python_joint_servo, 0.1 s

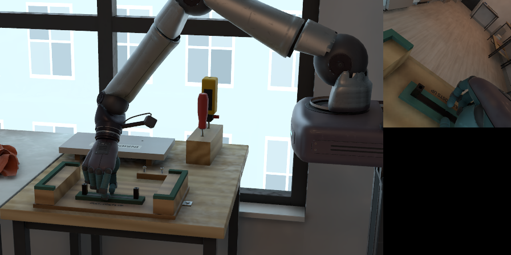R joints 4 68 -6 74 52 58 -132, 579 43 16, -2 0 -100, 0 100 0, 10, tips 18 29 107, 18 64 108, 6 45 64, -10 42 57, -22 42 51. Torso joints 748. Base. Camera 156 1413 596, 16 -95 -27, -99 -17 2
arm.servo_j([0.067, 1.179, -0.103, 1.294, 0.911, 1.012, -2.312])
arm.gripper.move(0.010)
arm.move_thumb(0.018, 0.029, 0.107)
arm.move_index(0.018, 0.064, 0.108)
arm.move_middle(0.006, 0.045, 0.064)
arm.move_ring(-0.010, 0.042, 0.057)
arm.move_little(-0.022, 0.042, 0.051)
torso.move(0.748)
base.move(0.000, 0.000, 0.000)

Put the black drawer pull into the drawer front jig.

arm.servo_j([0.059, 1.098, -0.115, 1.330, 0.889, 1.044, -2.275])
arm.gripper.move(0.042)
arm.move_thumb(0.015, 0.009, 0.118)
arm.move_index(0.014, 0.100, 0.121)
arm.move_middle(0.006, 0.043, 0.071)
arm.move_ring(-0.010, 0.041, 0.061)
arm.move_little(-0.022, 0.041, 0.054)
